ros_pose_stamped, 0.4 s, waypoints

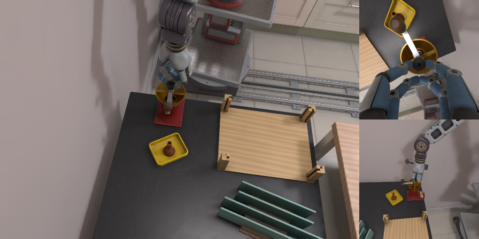R 811 -58 187, 0 1 -100, -25 -97 -1, 21, tips 18 -18 146, 18 19 146, -18 6 142, -18 -6 142. Base. Camera 1398 95 929, -52 -11 -85, -29 96 6
pose: {position: {x: 0.8109, y: -0.0579, z: 0.1872}, orientation: {x: -0.992, y: 0.124, z: -0.001, w: 0.003}}
gripper: {position: 0.0208}
thumb: {thumb_x: 0.0177, thumb_y: -0.0182, thumb_z: 0.1464}
index: {index_x: 0.0184, index_y: 0.0186, index_z: 0.1464}
middle: {middle_x: -0.0184, middle_y: 0.0056, middle_z: 0.1424}
ring: {ring_x: -0.0184, ring_y: -0.0056, ring_z: 0.1422}
base: {forward: 0.0000, left: 0.0000, turn_left: 0.000}

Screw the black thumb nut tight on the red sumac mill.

pose: {position: {x: 0.8227, y: -0.0456, z: 0.1872}, orientation: {x: -0.820, y: 0.572, z: 0.000, w: 0.002}}
gripper: {position: 0.0059}
thumb: {thumb_x: 0.0182, thumb_y: -0.0012, thumb_z: 0.1396}
index: {index_x: 0.0184, index_y: -0.0048, index_z: 0.1366}
middle: {middle_x: -0.0184, middle_y: -0.0053, middle_z: 0.1372}
ring: {ring_x: -0.0184, ring_y: 0.0052, ring_z: 0.1370}
